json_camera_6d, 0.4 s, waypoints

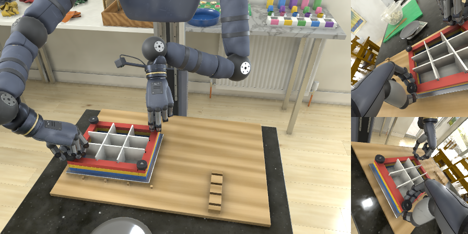R -285 101 773, 2 78 62, 94 -23 26, 24, tips 14 25 124, 24 64 126, 6 65 126, -10 41 65, -22 39 60. L -62 20 868, 2 78 62, -11 -62 78, 23, tips 15 -26 124, 24 -64 126, 6 -66 125, -10 -40 66, -21 -39 59. Base. Camera 635, -2 -78 -62
{"right": {"position": [-0.285, 0.101, 0.773], "rotation": [-0.346, -0.578, 0.739, 0.938, -0.227, 0.262], "gripper": 0.024, "thumb": [0.014, 0.025, 0.124], "index": [0.024, 0.064, 0.126], "middle": [0.006, 0.065, 0.126], "ring": [-0.010, 0.041, 0.065], "little": [-0.022, 0.039, 0.060]}, "left": {"position": [-0.062, 0.020, 0.868], "rotation": [-0.994, 0.082, -0.078, -0.112, -0.616, 0.780], "gripper": 0.023, "thumb": [0.015, -0.026, 0.124], "index": [0.024, -0.064, 0.126], "middle": [0.006, -0.066, 0.125], "ring": [-0.010, -0.040, 0.066], "little": [-0.021, -0.039, 0.059]}, "base": [0.000, 0.000, 0.000]}

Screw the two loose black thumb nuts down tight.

{"right": {"position": [-0.286, 0.101, 0.774], "rotation": [0.264, -0.603, 0.752, 0.964, 0.155, -0.214], "gripper": 0.005, "thumb": [0.017, 0.051, 0.117], "index": [0.022, 0.054, 0.122], "middle": [0.005, 0.054, 0.121], "ring": [-0.010, 0.041, 0.062], "little": [-0.021, 0.039, 0.056]}, "left": {"position": [-0.063, 0.020, 0.869], "rotation": [-0.873, -0.292, 0.390, 0.487, -0.549, 0.680], "gripper": 0.005, "thumb": [0.017, -0.047, 0.119], "index": [0.023, -0.056, 0.123], "middle": [0.006, -0.056, 0.122], "ring": [-0.010, -0.040, 0.061], "little": [-0.020, -0.039, 0.055]}, "base": [0.000, 0.000, 0.000]}
